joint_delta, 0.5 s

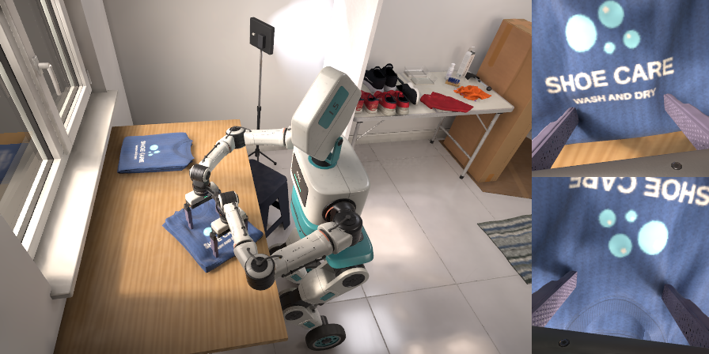R joints 76 27 -76 89 77 -97 -60, 496 -115 782, 0 0 -100, 87 50 0, 126. L joints 83 21 -88 103 84 -91 22, 406 39 782, 0 0 -100, -87 -50 1, 126. Torso joints 247. Base. Camera 475 895 1951, -16 -71 -68, -98 18 5

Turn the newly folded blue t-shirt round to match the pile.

R480540510554499495636501 L504492491457502511338501 T502 B500500500
